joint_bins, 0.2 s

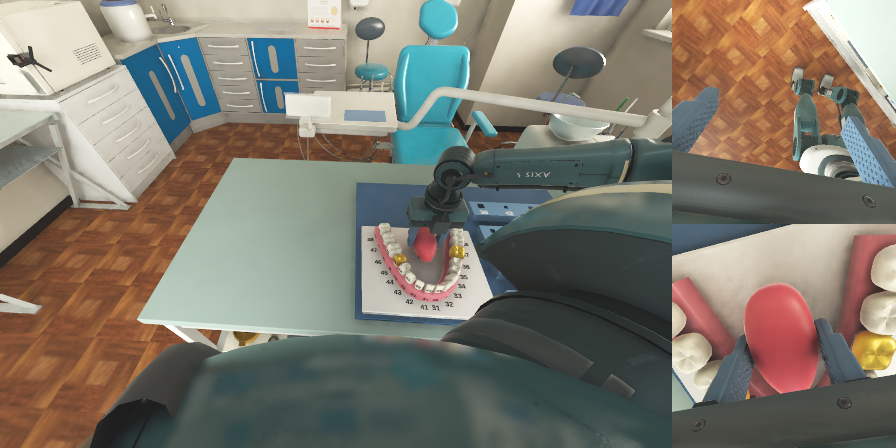R joints 62 91 -85 121 -102 70 -115, 309 -407 65, -1 0 -100, -55 -84 0, 54. L joints 157 55 -122 96 -52 112 -142, 361 321 471, 0 0 -100, 0 -100 0, 110. Torso joints 468. Base. Head -30 48. Camera 97 -40 534, 58 -33 -74, -50 -87 0

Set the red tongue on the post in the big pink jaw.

126 127 127 125 129 124 128 116 128 128 128 128 128 128 128 255 128 128 128 128 128 128
